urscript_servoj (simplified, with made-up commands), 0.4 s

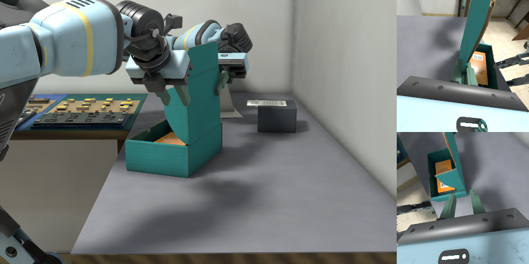R joints 127 44 -85 103 110 -56 -25, 542 -72 185, 14 67 -73, 99 -17 4, 33. L joints 109 45 -69 77 134 -77 -73, 578 160 163, -13 -85 -50, -98 18 -4, 8. Torso joints 339. Base. Camera 799 -1056 383, -20 95 -26, 98 21 0
right: servoj([2.2118, 0.7610, -1.4904, 1.8045, 1.9211, -0.9807, -0.4312])
right: rq_move(178)
left: servoj([1.8952, 0.7785, -1.2007, 1.3501, 2.3407, -1.3417, -1.2797])
left: rq_move(237)
set_torso([0.339])
set_base([0.000, 0.000, 0.0000])

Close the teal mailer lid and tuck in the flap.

right: servoj([2.4293, 0.5004, -1.5141, 1.4052, 1.9734, -1.3316, -0.4783])
right: rq_move(218)
left: servoj([1.8987, 0.7806, -1.1991, 1.3535, 2.3437, -1.3428, -1.2739])
left: rq_move(240)
set_torso([0.337])
set_base([0.000, 0.000, 0.0002])
